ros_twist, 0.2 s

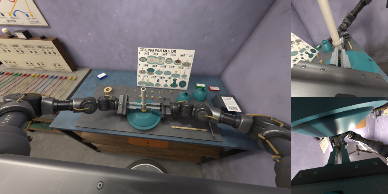R 443 20 129, 0 100 0, -100 0 0, 12. L 443 72 125, 1 -100 0, -86 -1 -50, 10. Base. Head 6 50. Camera 127 8 586, 64 6 -77, 10 -100 0

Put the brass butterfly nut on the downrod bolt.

right_twist: {linear: {x: -0.004, y: 0.003, z: -0.002}, angular: {x: -0.01, y: 0.00, z: 0.03}}
right_gripper: {position: 0.036}
left_twist: {linear: {x: 0.000, y: 0.000, z: 0.000}, angular: {x: 0.00, y: 0.00, z: 0.00}}
left_gripper: {position: 0.025}
cmd_vel: {linear: {x: 0.000, y: 0.000}, angular: {z: 0.00}}
head: {pan: 0.00, tilt: 0.00}
